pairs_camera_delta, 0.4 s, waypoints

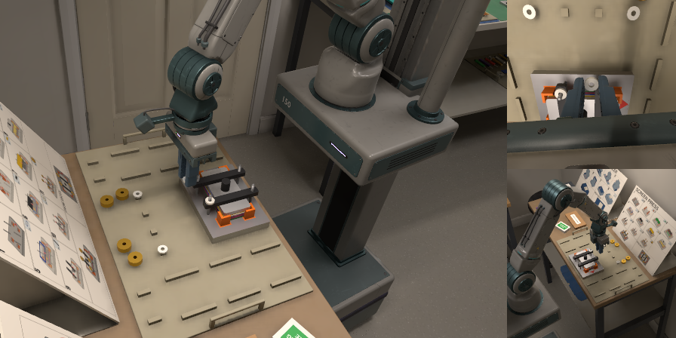R -126 13 943, -14 74 65, -54 -61 58, 17. Base. Camera 746, 14 -74 -66

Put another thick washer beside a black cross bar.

position x=+18 y=-15 z=+22 rotation rx=+0.2 ry=+0.3 rz=-0.2 grip=-4 | base forward=+0 left=+0 turn_left=+0.0
